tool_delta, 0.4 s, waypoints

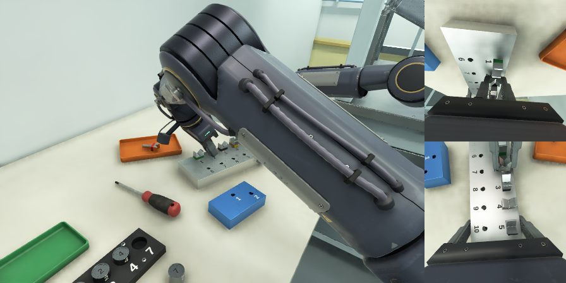R 129 423 680, -40 87 -29, -58 0 81, 100. L 12 394 632, 41 86 29, -59 0 81, 24. Camera 444, 2 50 86, 100 -4 0

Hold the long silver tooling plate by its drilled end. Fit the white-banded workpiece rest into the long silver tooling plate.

R501500500500500500510 L500500500500500500521
